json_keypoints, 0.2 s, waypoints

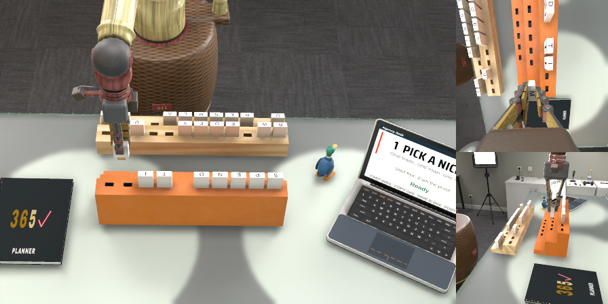R 657 -101 221, -1 -1 -100, 100 -6 -1, 15. Camera 1821 -1 1590, -63 9 -77, 8 100 4
{"arm": {"points": [658.3, -99.7, 341.5, 639.8, -99.5, 221.6, 674.6, -101.6, 221.3]}}

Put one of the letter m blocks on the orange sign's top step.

{"arm": {"points": [692.4, -91.4, 326.2, 677.9, -90.3, 206.2, 705.7, -92.0, 206.1]}}
